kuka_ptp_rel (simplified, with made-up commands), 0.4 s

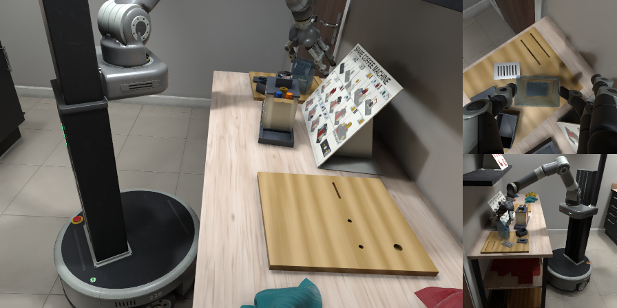R joints -27 45 -51 95 56 56 -1, 758 -50 945, 45 15 -88, 35 -94 2, 77, tips 0 -56 176, 30 104 172, 0 45 178, -30 104 172. Torso joints 716. Base. Camera -188 -994 1329, 46 69 -55, 86 -51 8

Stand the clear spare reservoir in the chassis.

PTP_REL {A1 -0.65, A2 -5.15, A3 -2.80, A4 0.65, A5 -7.17, A6 5.23, A7 -1.82}
GRIP(62.5)
SET_index({index_x 0.0, index_y -5.2, index_z 1.1})
SET_ring({ring_x 0.0, ring_y -1.9, ring_z 0.7})
